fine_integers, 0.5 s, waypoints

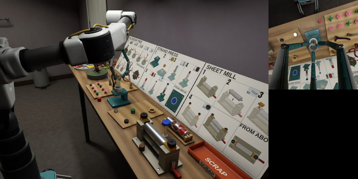R 565 15 162, 0 0 -100, 64 77 0, 42, tips 0 -27 200, 24 14 200, -23 14 200. Base. Camera 305 -928 533, 32 85 -42, 93 -36 0
56504,1468,16172,10649,29532,22,4176,0,-2701,19958,2388,1404,19978,-2339,1371,19953,0,0,0

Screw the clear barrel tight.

56486,1500,16164,12703,28733,39,2839,0,-1926,19957,1640,954,19977,-1771,1019,19950,3,9,3
